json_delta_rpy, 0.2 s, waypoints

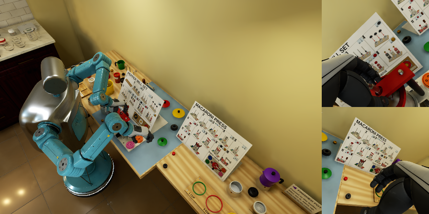R 599 -287 325, 0 0 -100, 99 17 0, 44, tips 15 17 124, 24 76 125, 6 76 125. L 445 -15 218, 1 -1 -100, -74 -67 0, 27, tips 16 -25 124, 24 -66 125, 7 -67 125. Base. Camera 695 -840 1199, 0 67 -75, 100 -1 0

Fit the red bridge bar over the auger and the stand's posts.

{"right": {"position": {"x": 8.0, "y": 0.9, "z": -17.0}, "grip": 0.45, "thumb": {"thumb_x": 0.2, "thumb_y": 0.6, "thumb_z": 0.3}, "index": {"index_x": 0.1, "index_y": 0.2, "index_z": 0.0}, "middle": {"middle_x": 0.0, "middle_y": -0.1, "middle_z": -0.1}}, "left": {"position": {"x": 0.0, "y": 0.0, "z": -3.0}, "rotation": {"roll": -0.2, "pitch": -0.8, "yaw": 0.0}, "grip": 0.13, "thumb": {"thumb_x": 1.0, "thumb_y": -13.0, "thumb_z": -3.0}, "index": {"index_x": -1.0, "index_y": 7.0, "index_z": -2.0}, "middle": {"middle_x": 0.0, "middle_y": 4.0, "middle_z": -1.0}}, "base": {"forward": -0.1, "left": 0.1, "turn_left": 0.0}}
